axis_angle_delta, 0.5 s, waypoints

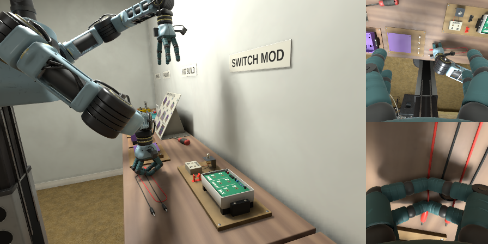R 373 -76 -8, 0 0 -100, -98 -20 0, 0, tips 19 -3 109, 19 6 109, -19 5 109, -19 -5 109. L 519 -4 437, 0 0 -100, 0 -100 0, 112, tips 19 66 131, 19 -66 131, -19 -66 131, -19 66 131. Base. Camera 235 -852 361, 35 91 -21, 92 -37 -7

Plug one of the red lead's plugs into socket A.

right position: 0.0 0.0 0.3; rotation: 0.58 0.73 0.36 0.1; thumb: 0.0 1.3 -1.3; index: 0.0 -2.0 -1.9; middle: 0.0 -1.9 -2.0; ring: 0.0 1.9 -2.0
left position: 0.0 0.0 0.0
